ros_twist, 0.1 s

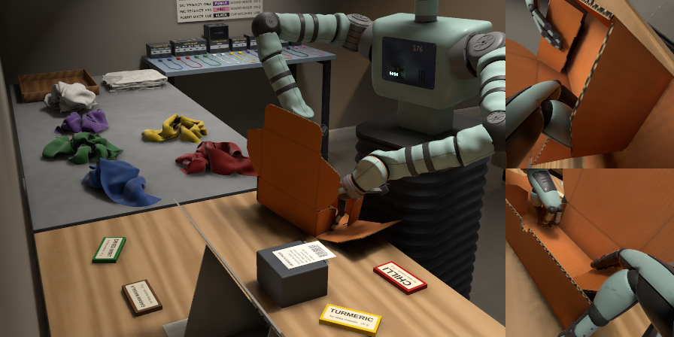R 429 -97 56, 5 27 -96, 91 38 15, 81, tips 11 -16 101, 18 92 103, 6 101 105. L 502 96 15, 35 1 -94, -18 98 -5, 0, tips 11 -21 104, 16 -30 101, 4 -32 101. Base. Camera 1447 1009 686, -57 -74 -37, -79 62 -2

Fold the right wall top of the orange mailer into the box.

right_twist: {linear: {x: 0.000, y: 0.000, z: 0.000}, angular: {x: 0.00, y: 0.00, z: 0.00}}
right_gripper: {position: 0.081}
right_thumb: {thumb_x: 0.000, thumb_y: 0.000, thumb_z: 0.000}
right_index: {index_x: 0.000, index_y: 0.000, index_z: 0.000}
right_middle: {middle_x: -0.024, middle_y: 0.007, middle_z: -0.008}
left_twist: {linear: {x: 0.000, y: 0.000, z: 0.000}, angular: {x: 0.00, y: 0.00, z: 0.00}}
left_gripper: {position: 0.000}
left_thumb: {thumb_x: 0.000, thumb_y: 0.000, thumb_z: 0.000}
left_index: {index_x: 0.000, index_y: 0.000, index_z: 0.000}
left_middle: {middle_x: 0.000, middle_y: 0.000, middle_z: 0.000}
cmd_vel: {linear: {x: 0.000, y: 0.000}, angular: {z: 0.00}}
